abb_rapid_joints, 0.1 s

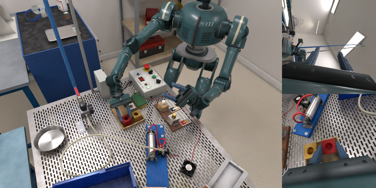R joints 69 23 -62 40 -84 57 -52, 704 -172 49, 40 55 -73, 81 -59 -1, 44. L joints 33 3 -15 78 -51 41 -10, 610 19 261, 45 -72 53, -31 42 85, 60. Torso joints 328. Base. Camera 1222 174 892, -61 -30 -73, -45 89 1
T_ROB_R: MoveAbsJ [69.0,23.0,-61.9,39.6,-84.4,57.0,-51.8], vmax, fine, tool0;
T_ROB_R: g_MoveTo 43.6;
T_ROB_L: MoveAbsJ [32.9,3.0,-15.2,77.7,-51.5,40.7,-10.4], vmax, fine, tool0;
T_ROB_L: g_MoveTo 59.7;
Set_torso [328.1];
Set_base [0.0,0.0,0.0];

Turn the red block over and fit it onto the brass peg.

T_ROB_R: MoveAbsJ [69.9,23.9,-62.2,41.5,-84.7,57.8,-49.9], vmax, fine, tool0;
T_ROB_R: g_MoveTo 33.6;
T_ROB_L: MoveAbsJ [32.9,3.0,-15.2,77.8,-51.5,40.6,-10.3], vmax, fine, tool0;
Set_base [0.0,0.1,0.0];
